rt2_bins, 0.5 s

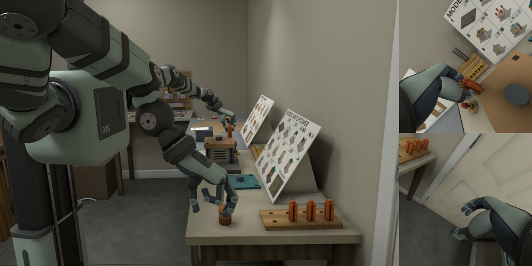R 422 -185 1003, -1 1 -100, 100 0 -1, 44, tips 13 11 105, 20 68 106, 5 68 105, -8 34 56. L 343 745 960, 7 -3 -100, -98 -20 -6, 7, tips 13 -26 104, 12 -55 106, 6 -37 59, -8 -34 52. Base. Camera 524 -703 1267, -22 95 -22, 98 22 -4

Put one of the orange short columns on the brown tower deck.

0 128 128 128 128 128 128 113 128 128 128 128 128 128 128 128 128 128 128 128 128 128 129 128 128 128 221 127 134 128 128 123 129 128 128 128 128 128 128 128 128 128
